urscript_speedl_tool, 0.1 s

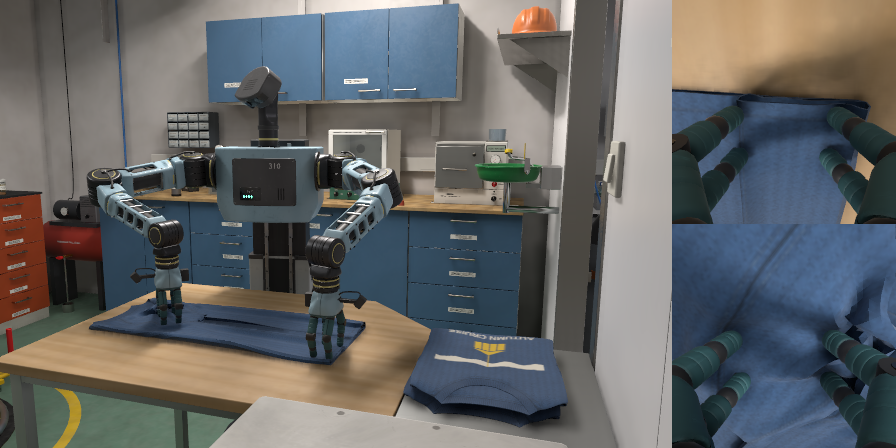R -439 471 1418, -1 100 3, -39 -3 92, 58, tips 19 -38 131, 19 36 132, -19 37 131, -19 -36 131. L -20 473 1205, 1 100 3, -32 3 -95, 60, tips 19 39 131, 19 -37 132, -19 -37 131, -19 37 131. Base. Camera 493, 0 16 99, 100 0 0

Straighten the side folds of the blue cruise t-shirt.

speedl(in_tool([0.001, 0.012, 0.002, 0.00, 0.00, 0.00]), a=5) # right
rq_move(66) # right
set_thumb([0.000, -0.015, -0.002]) # right
set_index([0.000, 0.018, -0.002]) # right
set_middle([0.000, 0.015, -0.002]) # right
set_ring([0.000, -0.017, -0.002]) # right
speedl(in_tool([-0.001, -0.012, -0.001, 0.00, 0.00, 0.00]), a=5) # left
rq_move(73) # left
set_thumb([0.000, 0.000, 0.000]) # left
set_index([0.000, 0.014, 0.007]) # left
set_middle([0.000, 0.000, 0.000]) # left
set_ring([0.000, 0.014, -0.001]) # left
set_base([0.000, 0.000, 0.00])
